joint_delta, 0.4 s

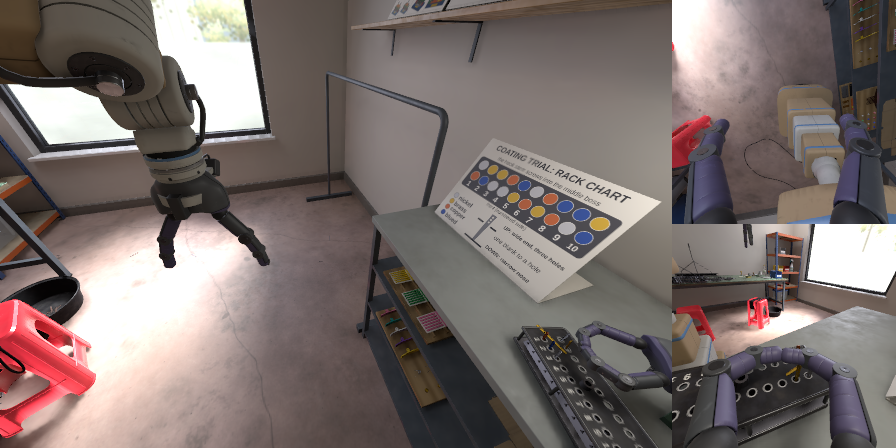R joints 5 84 -56 74 43 75 171, 322 -437 905, 41 90 -17, 91 -41 1, 0, tips 0 -9 130, 0 4 129. L joints 140 14 -121 92 -71 46 -107, 400 177 1058, 0 0 -100, 0 -100 0, 126, tips 0 75 146, 0 -74 147. Torso joints 450. Base. Head -2 36. Camera 112 -6 1335, 81 -2 -59, -3 -100 0

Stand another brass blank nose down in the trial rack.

R524522476517452488460500t500505497i500494498 B500500500
